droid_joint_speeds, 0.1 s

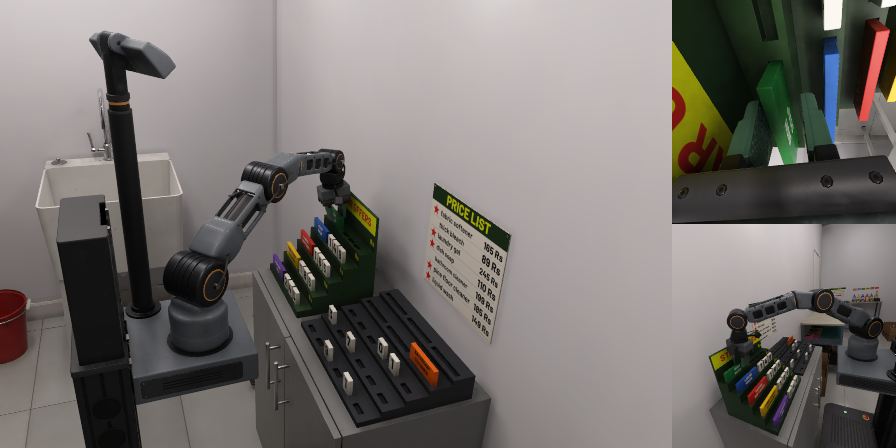R joints -38 53 48 -6 71 -49, 567 380 227, 16 1 -99, -99 2 -16, 31. Torso joints 523. Base. Camera -90 -1188 978, 35 84 -42, 93 -37 4

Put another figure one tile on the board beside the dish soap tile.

[0.00, -0.01, -0.01, 0.00, 0.02, 0.00, 0.67, 0.000, 0.000, 0.000, 0.00]
